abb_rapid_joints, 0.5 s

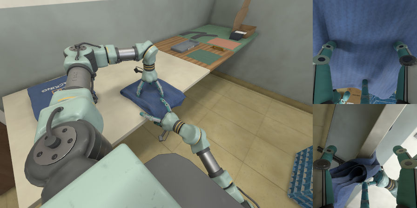R joints 36 -10 -65 82 -121 38 132, 367 364 802, -1 98 -18, 0 18 98, 142, tips 0 -81 147, 70 40 147, -70 40 147. L joints 97 71 -103 91 -119 101 33, 461 492 821, 0 0 -100, 71 71 0, 142, tips 0 82 147, 71 -41 146, -71 -41 147. Torso joints 249. Base. Head 45 45. Camera 82 60 1287, 50 50 -71, 71 -71 0
T_ROB_R: MoveAbsJ [36.4,-10.5,-64.8,81.9,-120.9,38.2,131.6], vmax, fine, tool0;
T_ROB_R: g_MoveTo 142.1;
T_ROB_R: Set_thumb [0.0,-80.7,147.0];
T_ROB_R: Set_index [69.6,40.4,146.6];
T_ROB_R: Set_middle [-70.1,40.4,146.8];
T_ROB_L: MoveAbsJ [97.4,71.0,-102.6,90.7,-119.3,101.2,33.0], vmax, fine, tool0;
T_ROB_L: g_MoveTo 142.1;
T_ROB_L: Set_thumb [0.0,81.6,146.7];
T_ROB_L: Set_index [70.8,-40.9,146.4];
T_ROB_L: Set_middle [-71.1,-40.7,147.1];
Set_torso [249.1];
Set_base [0.0,0.0,0.0];
Set_head [44.9,45.1];

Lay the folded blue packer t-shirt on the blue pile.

T_ROB_R: MoveAbsJ [36.1,-9.9,-64.5,82.7,-120.2,38.1,131.1], vmax, fine, tool0;
T_ROB_R: g_MoveTo 105.5;
T_ROB_R: Set_thumb [0.0,-63.5,147.1];
T_ROB_R: Set_index [49.3,28.4,146.8];
T_ROB_R: Set_middle [-50.9,29.6,147.0];
T_ROB_L: MoveAbsJ [97.0,71.0,-102.6,90.5,-119.0,100.9,33.0], vmax, fine, tool0;
T_ROB_L: Set_thumb [0.0,79.5,147.4];
T_ROB_L: Set_index [68.9,-40.7,147.6];
T_ROB_L: Set_middle [-71.1,-40.7,146.1];
Set_base [-0.1,0.0,0.0];
Set_head [44.8,45.1];
